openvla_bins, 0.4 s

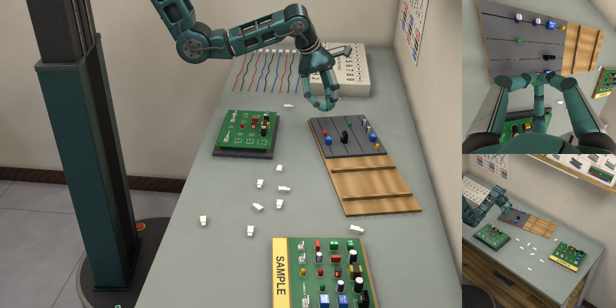R 261 -133 1313, 30 95 12, -42 24 -88, 5, tips 0 -13 152, 6 3 151, -11 7 152. Base. Camera 715, -4 -84 -55

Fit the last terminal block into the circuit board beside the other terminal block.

134 122 118 90 95 100 0 128 128 128 128 128 128 127 127 128 128 128 128
